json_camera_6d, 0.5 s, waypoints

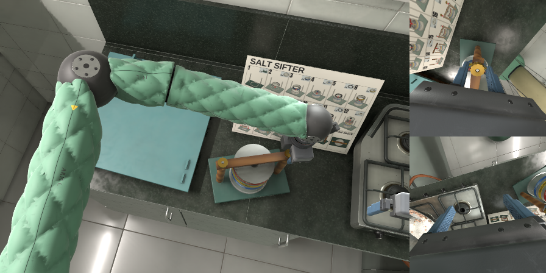R 465 194 767, 0 38 93, -97 -22 9, 110. L 250 48 928, 0 38 93, 5 93 -38, 39. Camera 1088, 0 -38 -93
{"right": {"position": [0.465, 0.194, 0.767], "rotation": [-0.236, 0.900, -0.367, -0.972, -0.219, 0.089], "gripper": 0.110}, "left": {"position": [0.250, 0.048, 0.928], "rotation": [0.999, -0.047, 0.017, 0.050, 0.925, -0.376], "gripper": 0.039}}

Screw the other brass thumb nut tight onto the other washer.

{"right": {"position": [0.465, 0.194, 0.767], "rotation": [-0.236, 0.899, -0.368, -0.972, -0.218, 0.091], "gripper": 0.110}, "left": {"position": [0.251, 0.047, 0.928], "rotation": [0.676, -0.682, 0.278, 0.737, 0.627, -0.254], "gripper": 0.039}}
